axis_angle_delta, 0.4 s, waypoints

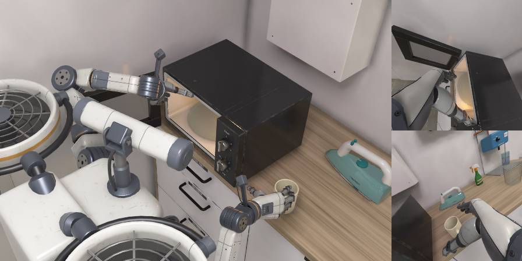R 464 -114 206, 62 62 -48, 73 -69 6, 96, tips 15 -12 123, 21 106 124, 4 106 125, -13 107 122, -28 104 102. L 424 282 351, 81 -16 -56, 9 -91 40, 96, tips 15 12 123, 21 -106 124, 4 -106 125, -13 -107 122, -28 -104 102. Camera -323 -709 1321, 47 57 -67, 78 -63 1

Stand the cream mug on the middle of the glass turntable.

right position: 0.0 0.0 -4.0; rotation: 0.19 -0.97 0.12 0.1
left position: 0.0 0.0 -4.0
